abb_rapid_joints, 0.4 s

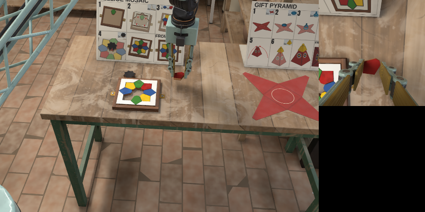R joints 36 53 82 0 44 -28, 775 -540 78, 2 -2 -100, -12 -99 2, 43. Torso joints 151. Base. Camera -282 -487 909, 71 2 -70, 5 -100 3
MoveAbsJ [35.8,53.0,81.7,-0.5,44.0,-28.3], vmax, fine, tool0;
g_MoveTo 42.6;
Set_torso [151.4];
Set_base [0.0,0.0,0.0];

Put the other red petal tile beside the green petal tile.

MoveAbsJ [33.0,47.8,94.9,-0.2,37.4,-28.5], vmax, fine, tool0;
g_MoveTo 32.9;
